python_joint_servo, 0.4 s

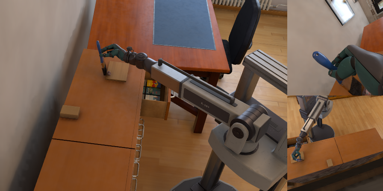R joints 84 84 175 84 -17 -5, 231 -846 160, 85 -49 -19, -49 -87 4, 17, tips 15 27 125, 20 58 122, 4 59 122, -8 29 71, -17 31 62. Torso joints 694. Camera 1129 422 1360, -50 -51 -70, -76 64 9
arm.servo_j([1.471, 1.471, 0.175, 1.471, -0.293, -0.081])
arm.gripper.move(0.017)
arm.move_thumb(0.015, 0.027, 0.125)
arm.move_index(0.020, 0.058, 0.122)
arm.move_middle(0.004, 0.059, 0.122)
arm.move_ring(-0.008, 0.029, 0.071)
arm.move_little(-0.017, 0.031, 0.062)
torso.move(0.694)

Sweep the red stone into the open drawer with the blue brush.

arm.servo_j([1.512, 1.472, 0.147, 1.433, -0.333, -0.055])
arm.gripper.move(0.002)
arm.move_thumb(0.017, 0.048, 0.119)
arm.move_index(0.020, 0.046, 0.118)
arm.move_middle(0.004, 0.051, 0.118)
arm.move_ring(-0.008, 0.029, 0.070)
arm.move_little(-0.016, 0.031, 0.063)
